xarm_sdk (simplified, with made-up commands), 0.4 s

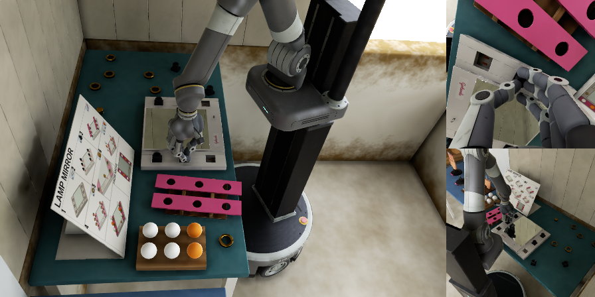R 443 61 907, 1 0 -100, 100 9 1, 4, tips 0 -11 174, 30 2 175, 0 16 178, -30 2 175. Base. Camera 796 906 1923, -35 -59 -73, -91 41 11
arm.set_servo_cartesian([442.9, 61.1, 906.7, 179.7, 0.2, 95.0])
arm.set_gripper_position(20)
arm.move_thumb(0.0, -10.7, 174.5)
arm.move_index(30.3, 1.9, 175.4)
arm.move_middle(0.0, 16.2, 177.7)
arm.move_ring(-30.3, 2.0, 175.5)
base.move(0.0, 0.0, 0.0)

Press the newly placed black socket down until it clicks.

arm.set_servo_cartesian([442.7, 60.1, 935.2, 179.8, 0.2, 95.0])
arm.set_gripper_position(181)
arm.move_thumb(0.0, -29.1, 175.5)
arm.move_index(30.3, 27.5, 178.5)
arm.move_middle(0.0, 26.8, 177.5)
arm.move_ring(-30.3, 27.6, 178.5)
base.move(0.2, 0.0, 0.0)
